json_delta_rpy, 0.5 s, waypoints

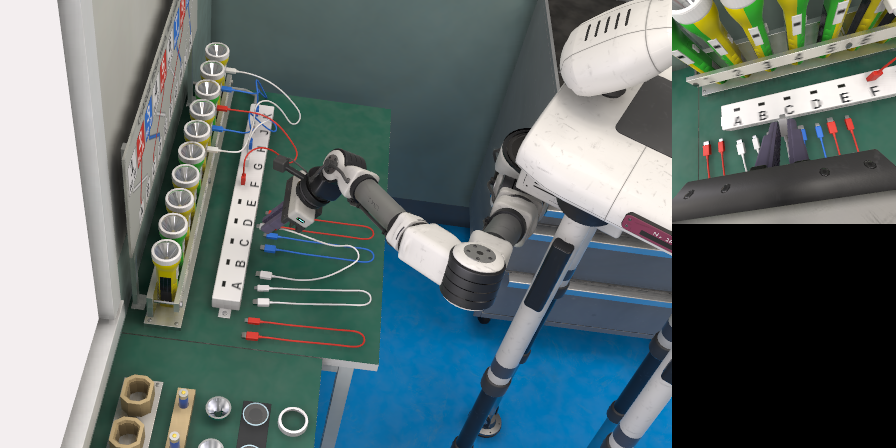R 643 260 892, 51 28 -81, 47 -88 0, 11. Base. Camera 24 1297 2285, 28 -60 -75, -84 -53 12

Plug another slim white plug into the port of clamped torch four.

{"arm": {"position": {"x": 99.6, "y": -0.1, "z": 22.1}, "rotation": {"roll": -0.1, "pitch": 0.0, "yaw": -0.1}, "grip": 0.00}}
